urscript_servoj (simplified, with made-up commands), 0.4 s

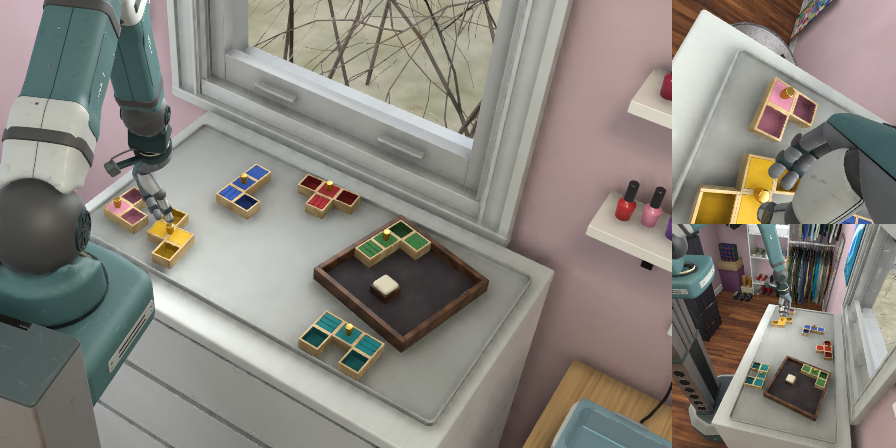R joints -13 53 110 3 -40, 502 95 70, -17 -44 -88, 59 67 -45, 24, tips 15 28 124, 24 66 126, 6 66 125. Torso joints 980. Base. Camera -573 -545 1222, 70 21 -69, 34 -94 6
servoj([-0.2346, 0.9335, 1.9159, 0.0604, -0.6998])
rq_move(192)
set_thumb([0.015, 0.028, 0.124])
set_index([0.024, 0.066, 0.126])
set_middle([0.006, 0.066, 0.125])
set_torso([0.980])
set_base([0.000, 0.000, 0.0000])

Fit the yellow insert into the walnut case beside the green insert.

servoj([-0.2207, 0.9774, 1.9067, 0.0263, -0.7019])
rq_move(217)
set_thumb([0.015, 0.032, 0.125])
set_index([0.024, 0.060, 0.126])
set_middle([0.006, 0.061, 0.125])
set_base([0.000, 0.000, -0.0005])
